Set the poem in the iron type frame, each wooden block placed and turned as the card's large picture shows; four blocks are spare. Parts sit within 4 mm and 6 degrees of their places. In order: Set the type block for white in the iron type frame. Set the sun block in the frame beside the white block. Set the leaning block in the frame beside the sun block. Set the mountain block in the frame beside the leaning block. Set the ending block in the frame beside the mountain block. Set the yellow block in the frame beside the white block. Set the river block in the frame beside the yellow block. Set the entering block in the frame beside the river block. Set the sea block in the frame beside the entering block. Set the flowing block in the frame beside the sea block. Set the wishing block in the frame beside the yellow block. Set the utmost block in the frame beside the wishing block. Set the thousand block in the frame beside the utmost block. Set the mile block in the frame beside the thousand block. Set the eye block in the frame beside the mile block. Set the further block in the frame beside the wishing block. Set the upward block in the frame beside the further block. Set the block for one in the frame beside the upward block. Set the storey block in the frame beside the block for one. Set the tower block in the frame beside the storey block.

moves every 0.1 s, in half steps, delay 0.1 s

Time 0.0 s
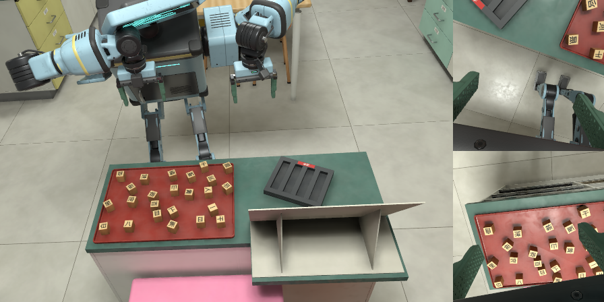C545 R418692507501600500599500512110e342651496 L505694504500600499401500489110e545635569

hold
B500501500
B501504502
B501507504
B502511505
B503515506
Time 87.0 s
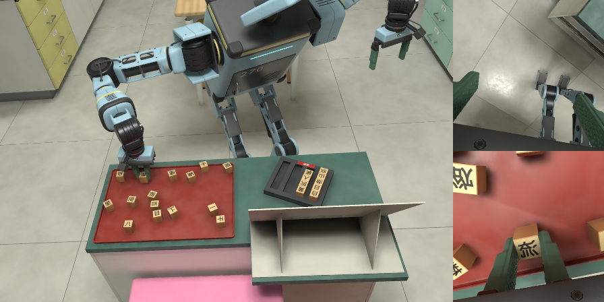C545 R407752479500600500400500504025e374693549 L619694541501600499408500461110e638635615

R515458500e501502492
R531470499500502500500e503500484
R562482499500506500500
R590488499500508500500
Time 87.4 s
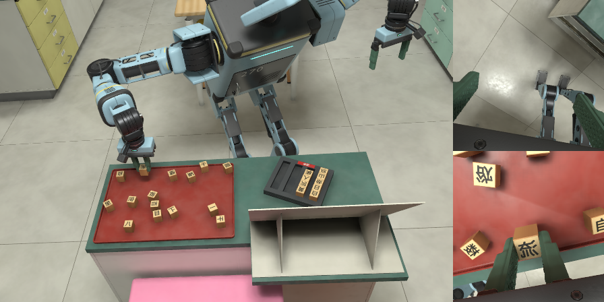C545 R410743479500600500400500505025e374693548 L619694541501600499408500461110e638635615

R612496500500510500500
R627498500500510500500
R633500501500510500500
R634500499501512498500
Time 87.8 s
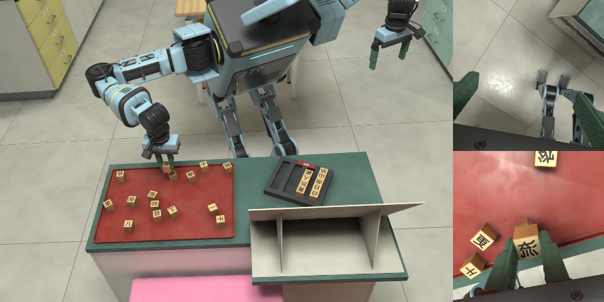C545 R433742479499600500401500511025e378689533 L619694541501600499408500461110e638634615

R632500498501512498500
R632498498500510500500
R633500501500510500500e588472393 Le500502500
R632500500498512499500e599470402
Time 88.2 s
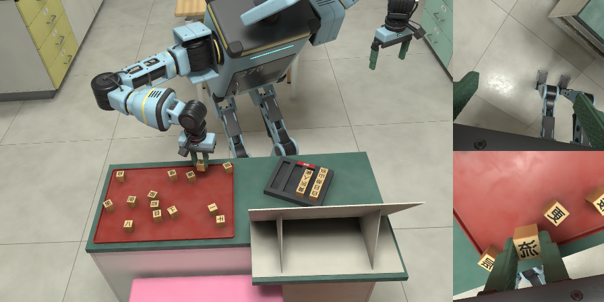C545 R462742479499600500402499519025e391684509 L619694541501600499408500461110e638634615

R631498498498512499500e608474411
R632500500501512498500e617480421
R634500499501510498500
R634500499498510499500
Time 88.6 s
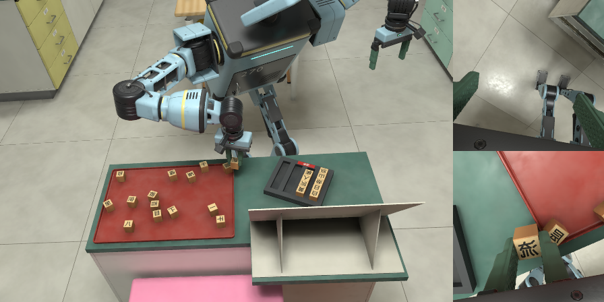C545 R491742480500600500404500528025e415678489 L619694541501600499408500461110e638635615

R634500499498510499500
R632500500500510500500
R632498500498512499500e634494481
R630500499498512499500e626492493
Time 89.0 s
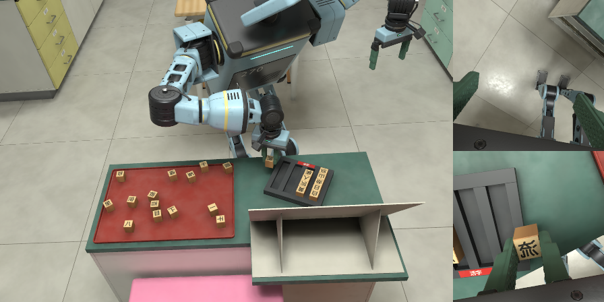C545 R520742480499600501406499535025e443678479 L619694541501600499408500461110e638635615

R617504498498508499500
R599508499499506497500
R571512499499506497500
R543518497
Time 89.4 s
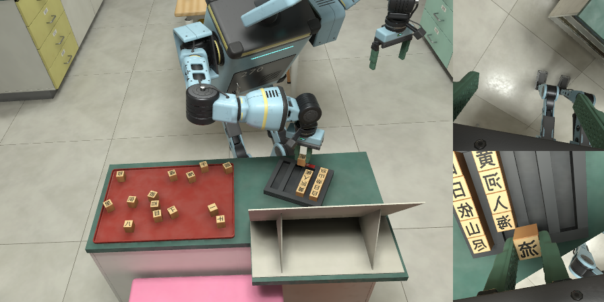C545 R546743480500600500409500542025e469678479 L619694541501600499408500461110e638635615

R519532497500502500500
R504542500
R500528500
R498510499
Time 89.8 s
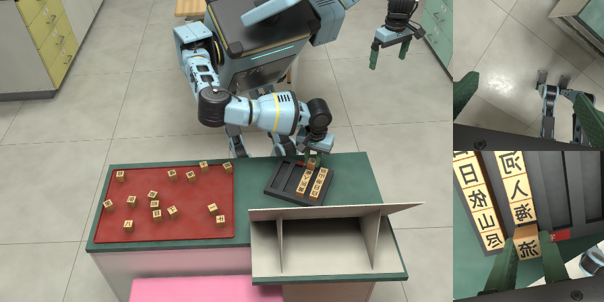C545 R552749480500600500410500544025e475682480 L619694541501600499408500461110e638635615

hold
hold
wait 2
R497502497
R496504494
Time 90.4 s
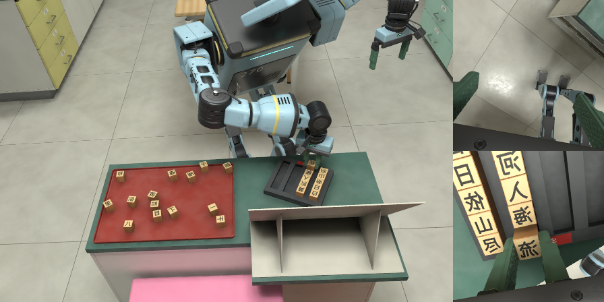C545 R552750480500600500410500543025e475682480 L619694541501600499408500461110e638635615

R496508494
R499510497
R500512500
R500512500
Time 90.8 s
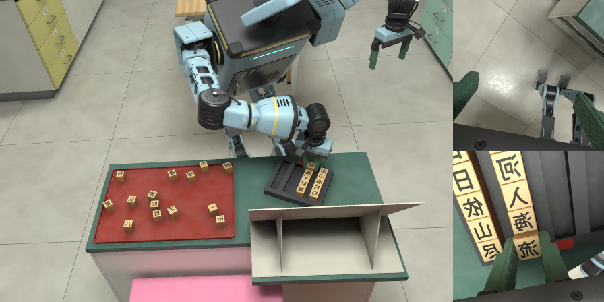C545 R551752479500600500410500543025e474683480 L619694541501600499408500461110e638635615

R500514500
R500512500
hold
hold
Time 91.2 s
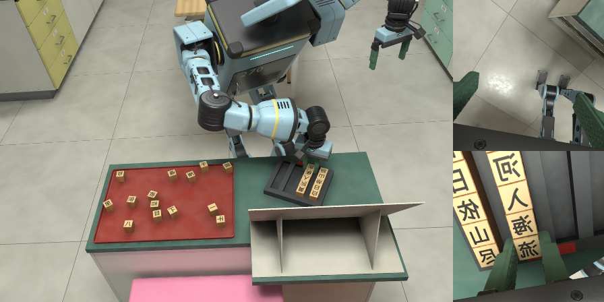C545 R551754479500600500410500543025e475685480 L619694541501600499408500461110e638635615

R500500500500500500510
R500500500500500500508
hold
hold
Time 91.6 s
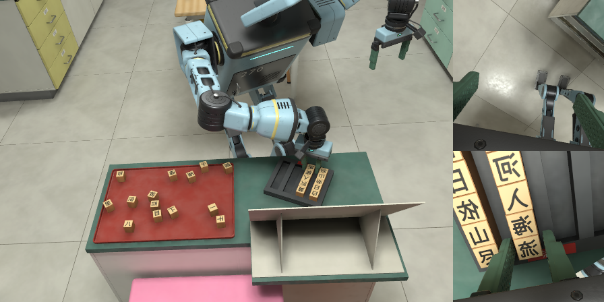C545 R551754479500600500410500543033e475685480 L619694541501600499408500461110e638635615

hold
R500484500
R500460500500500500507
R492452499
R477464496
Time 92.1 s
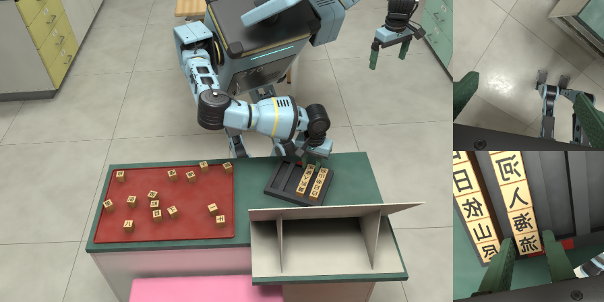C545 R551750479500600500410500544038e474683480 L619694540501600499408500461110e638635615

R450480493500498500500
R420492488
R393498484e393492493
R372500482500498500500e378488502
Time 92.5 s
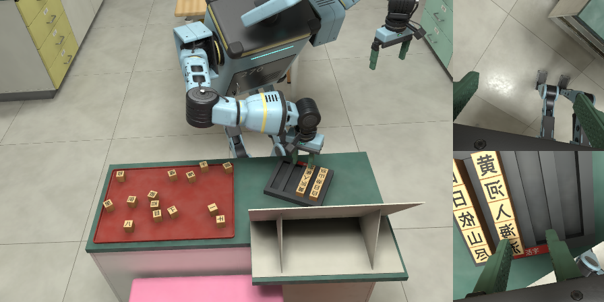C545 R541745477500600500410500543040e463680478 L619694541501600499408500461110e638635615

R365500483
R364500480502498501500
R363504482
R364500480502498501500
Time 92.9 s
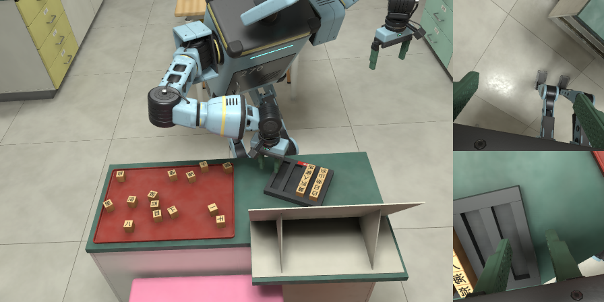C545 R512745473501600500409501542040e435679481 L619694541501600499408500461110e638634615

R364500480
R364500480499498502500e388504563
R365500483499498502500
R366498481500498500500
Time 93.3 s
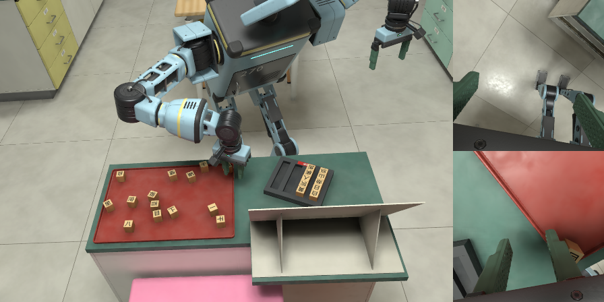C545 R482745469500600500408500540040e409681493 L619694541501600499408500461110e638635615

R364500480500498500500
R362502479
R366502481502498501500
R366504481
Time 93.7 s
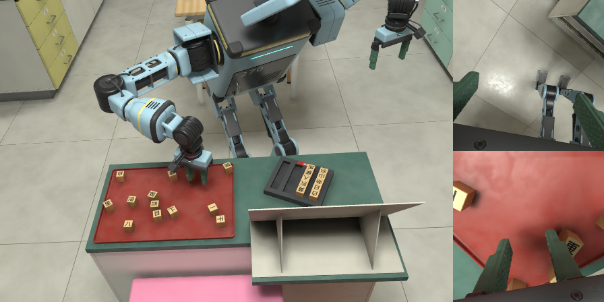C545 R453745464501600500408501539040e390685511 L619694541501600499408500461110e638635615

R372508482499498502500
R388512485499498502500
R414514487
R444516492
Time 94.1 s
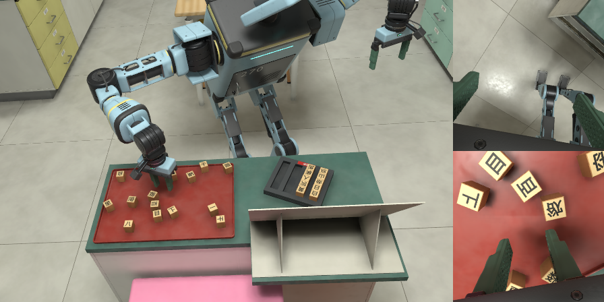C545 R425747461501600500407500538040e382687525 L619694541501600499408500461110e638635615

R471512496
R490506498
R498502499500498500500
hold
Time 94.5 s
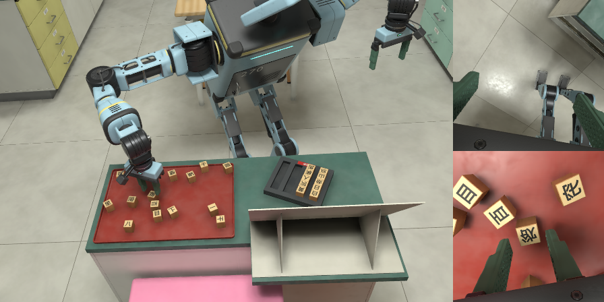C545 R417749459500600500407500538040e380688527 L619694541501600499408500461110e638635615

hold
R502502501
R501520498
R501538498
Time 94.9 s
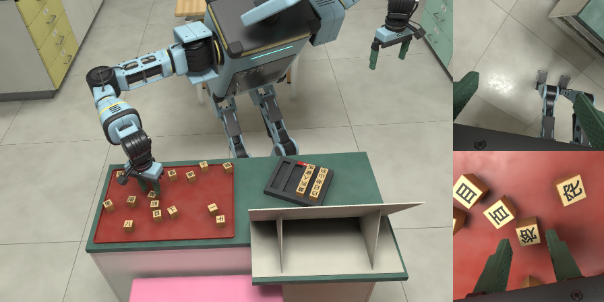C545 R417750459500600500407500537040e380688527 L619694541501600499408500461110e638635615

R500536500
R500520500500502500460
R500508500
hold
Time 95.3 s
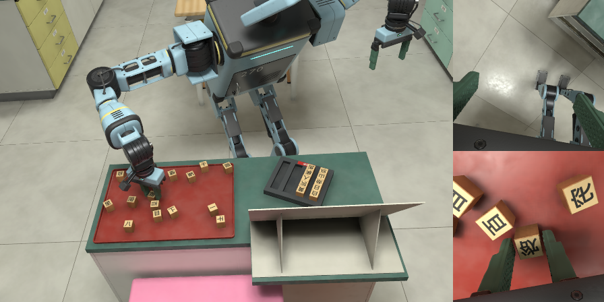C545 R417756459500600500407500538027e381688526 L619694541501600499408500461110e638635615

hold
R500498500
R500480500
R500462500
R500452500
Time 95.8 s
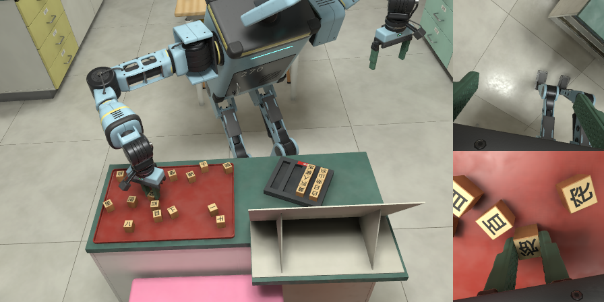C545 R417754459500600500407500538025e381688526 L619694540501600499408500461110e638635615

R503448499500498500500
R512458499500492500500
R522472499500482500500
R544482500500466500500
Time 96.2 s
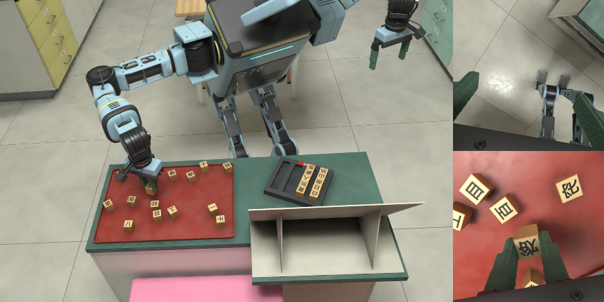C545 R418744459500600500406500535025e380687527 L619694541501600499408500461110e638635615

R564488500500450500500
R579496501500438500500
R590500501501430498500
R594500501501428498500e533486447 Le500500500
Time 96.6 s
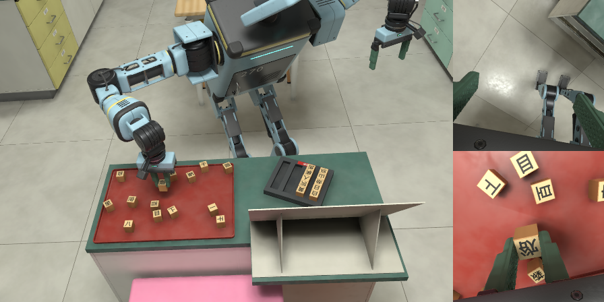C545 R431742459500600500400500501025e384686521 L619694541501600499408500461110e638635615

R596500502500426500500e538480445
R593496498498428499500
R591502502501428498500
R594502501501426498500
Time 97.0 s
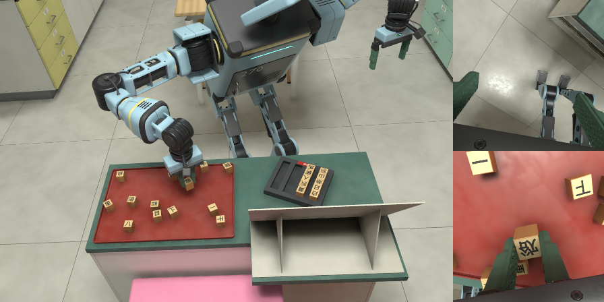C545 R452741460500600500414500448025e392683509 L619694541501600499408500461110e638634615

R594500501501426498500
R594498501500426500500e562484445
R594500501500428500500e568482447
R595500499501426498500
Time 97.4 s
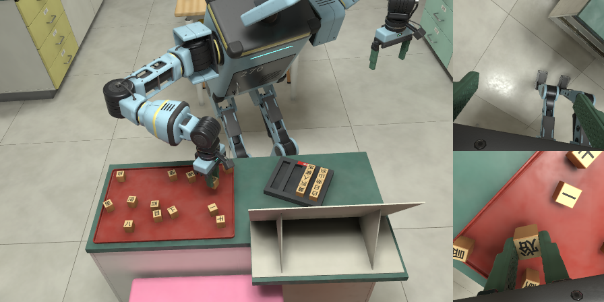C545 R472742460500600500455500411025e404681497 L619694541501600499408500461110e638634615

R592500500501426498500
R594498501501426498500
R594500501500428500500
R594500501498428499500e580492468
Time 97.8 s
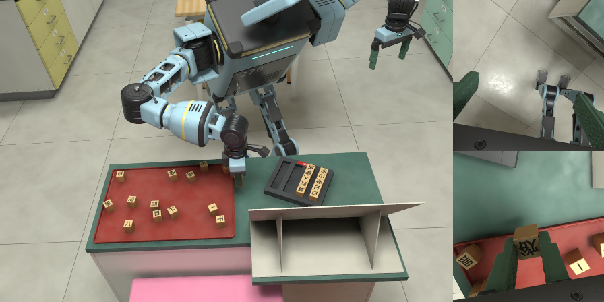C545 R493742460500600501509501400025e420679486 L619694541501600499408500461110e638635615

R594500501499426497500
R592500500501426498500
R592502500500428500500
R583504500500434500500
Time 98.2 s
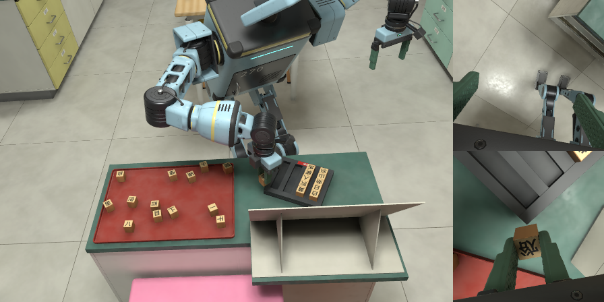C545 R513742460500600500560500420025e438679480 L619694541501600499408500461110e638635615

R572506502500442500500
R550512501501460498500
R530518501499474497500
R512532499498488499500e516508498
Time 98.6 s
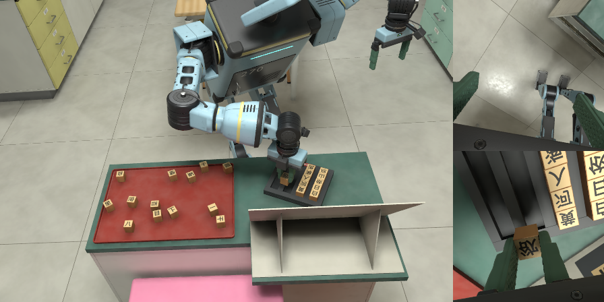C545 R529743461500600501588501452025e453681478 L619694541501600499408500461110e638635615

R503540499
R500528500
hold
hold
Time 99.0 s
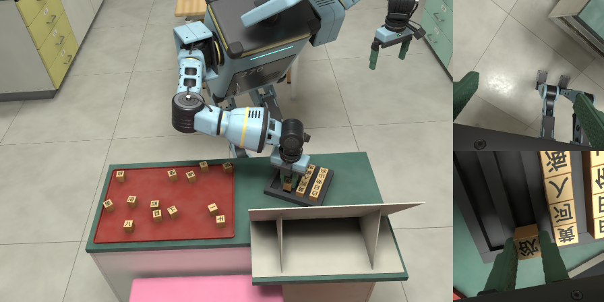C545 R530750461500600500590500457025e455683478 L619694541501600499408500461110e638635615

hold
R498502499
R499504497
R499508497
R499510497
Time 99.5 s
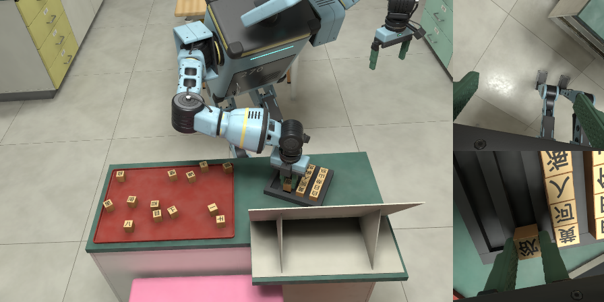C545 R530751460500600500590500456025e455683478 L619694541501600499408500461110e638635615

R499512497
R499512497
R501512498
R501510498
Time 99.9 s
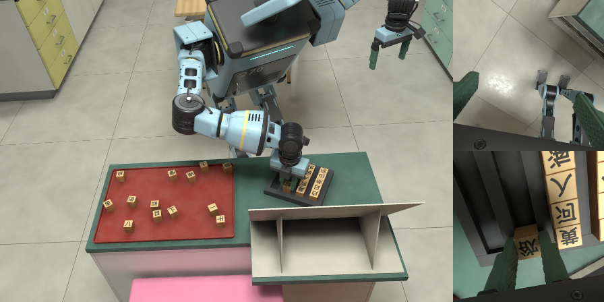C545 R530753460500600500590500457025e455685478 L619694541501600499408500461110e638635615

hold
hold
R500500500500500500510
R500500500500500500508
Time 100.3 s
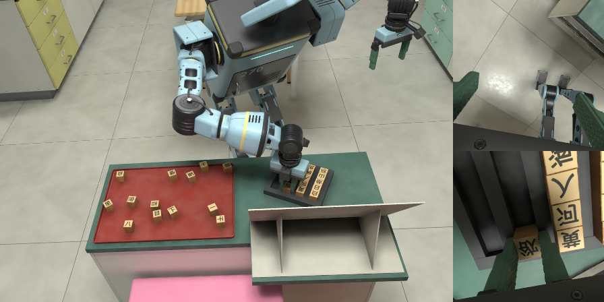C545 R530754460500600500590500457025e456685478 L619694541501600499408500461110e638635615

hold
hold
R500498500
R500480500
R498456499500500500507
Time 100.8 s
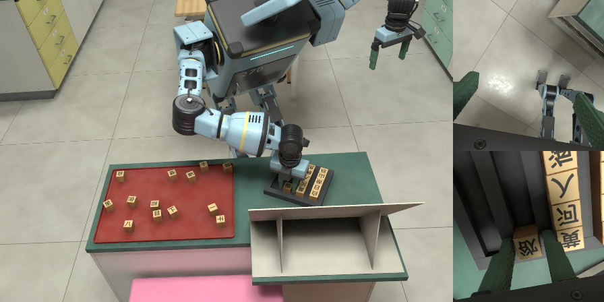C545 R530754460500600500590500457033e456685478 L619694541501600499408500461110e638635615

R490452498500502500500
R474466499500508500500
R444482497500516500500
R417494495500524500500
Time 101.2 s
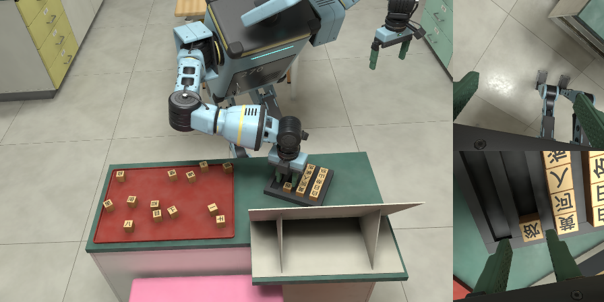C545 R527746460500600500589500454040e452681478 L619694541501600499408500461110e638635615

R392500495500530500500
R377500495500536500500e387496528
R366500494502538501500e384496538
R366500494502538501500e386500547
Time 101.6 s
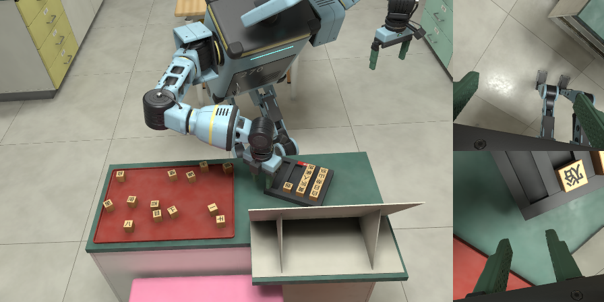C545 R505745458500600499577499436040e431681482 L619694541501600499408500461110e638635615

R366500494500538500500e395504553
R366502494500538500500e403508559
R368500495502538501500
R371498494502538501500
